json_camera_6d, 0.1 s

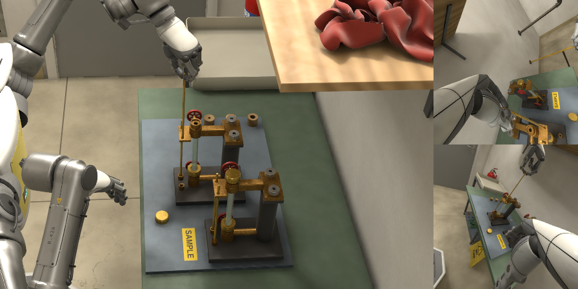R -279 145 1544, -5 73 68, 70 -46 55, 104, tips 9 -10 133, 25 112 135, 7 113 135, -11 113 131. L -78 -165 1693, 11 68 72, -71 -45 54, 0, tips 18 -42 122, 19 -60 123, 7 -47 71, -11 -42 66. Base. Camera 1472, 5 -73 -68
{"right": {"position": [-0.279, 0.145, 1.544], "rotation": [-0.712, -0.507, 0.486, 0.700, -0.461, 0.545], "gripper": 0.104, "thumb": [0.009, -0.010, 0.133], "index": [0.025, 0.112, 0.135], "middle": [0.007, 0.113, 0.135], "ring": [-0.011, 0.113, 0.131]}, "left": {"position": [-0.078, -0.165, 1.693], "rotation": [-0.695, 0.573, -0.434, -0.710, -0.451, 0.541], "gripper": 0.000, "thumb": [0.018, -0.042, 0.122], "index": [0.019, -0.060, 0.123], "middle": [0.007, -0.047, 0.071], "ring": [-0.011, -0.042, 0.066]}, "base": [0.000, 0.000, 0.000]}

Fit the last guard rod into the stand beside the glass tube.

{"right": {"position": [-0.279, 0.145, 1.544], "rotation": [-0.712, -0.506, 0.487, 0.700, -0.461, 0.545], "gripper": 0.104, "thumb": [0.009, -0.010, 0.133], "index": [0.025, 0.112, 0.135], "middle": [0.007, 0.113, 0.135], "ring": [-0.011, 0.113, 0.131]}, "left": {"position": [-0.078, -0.160, 1.699], "rotation": [-0.695, 0.573, -0.433, -0.709, -0.451, 0.541], "gripper": 0.000, "thumb": [0.019, -0.047, 0.120], "index": [0.020, -0.054, 0.121], "middle": [0.007, -0.047, 0.071], "ring": [-0.011, -0.042, 0.066]}, "base": [0.000, 0.000, 0.000]}
